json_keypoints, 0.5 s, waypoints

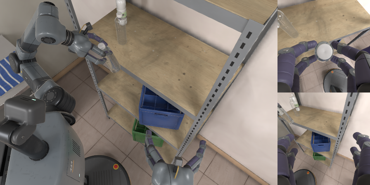R 495 -48 1470, 30 84 -46, 94 -34 -1, 151, tips 22 -87 176, 22 87 176, -22 87 176, -22 -87 176. L 286 423 1434, 63 22 -74, 32 -95 0, 35, tips 22 28 174, 22 -27 175, -22 -27 174, -22 28 174. Camera 364 -232 2132, 6 51 -86, 99 -14 -2
{"right": {"points": [459.6, -148.3, 1525.6, 414.7, -19.1, 1470.6, 575.9, -77.0, 1469.7], "thumb": [22.1, -87.4, 176.0], "index": [22.1, 87.2, 176.1], "middle": [-22.1, 87.2, 176.1], "ring": [-22.1, -87.2, 176.1]}, "left": {"points": [210.4, 396.9, 1523.4, 295.2, 396.8, 1434.1, 277.3, 449.2, 1434.2], "thumb": [22.3, 27.8, 174.4], "index": [22.1, -26.8, 174.6], "middle": [-22.1, -27.2, 174.2], "ring": [-22.1, 27.7, 174.4]}}

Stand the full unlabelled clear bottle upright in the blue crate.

{"right": {"points": [459.0, -149.1, 1400.4, 414.1, -19.8, 1345.6, 575.3, -77.8, 1344.5]}, "left": {"points": [209.3, 396.8, 1398.8, 292.2, 403.6, 1309.9, 279.1, 442.0, 1309.9], "thumb": [22.1, 22.2, 172.7], "index": [22.1, -18.3, 171.6], "middle": [-22.1, -18.7, 171.7], "ring": [-22.1, 17.6, 171.6]}}
